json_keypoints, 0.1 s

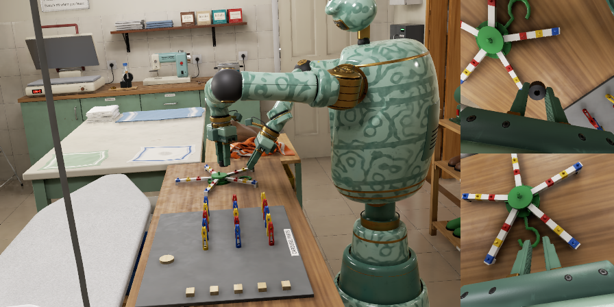R 460 29 49, 47 29 -84, 52 -86 0, 21. L 465 210 116, -1 1 -100, -90 44 1, 29. Base. Camera -384 1638 598, 48 -84 -27, -87 -48 -7
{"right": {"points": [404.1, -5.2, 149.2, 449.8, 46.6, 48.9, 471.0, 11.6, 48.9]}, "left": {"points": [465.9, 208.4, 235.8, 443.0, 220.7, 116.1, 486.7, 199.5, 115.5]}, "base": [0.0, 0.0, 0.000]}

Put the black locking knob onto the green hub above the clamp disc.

{"right": {"points": [404.3, -5.1, 148.8, 450.1, 46.7, 48.6, 471.3, 11.7, 48.5]}, "left": {"points": [503.1, 161.4, 231.5, 494.4, 166.7, 111.5, 512.8, 159.1, 111.5]}}
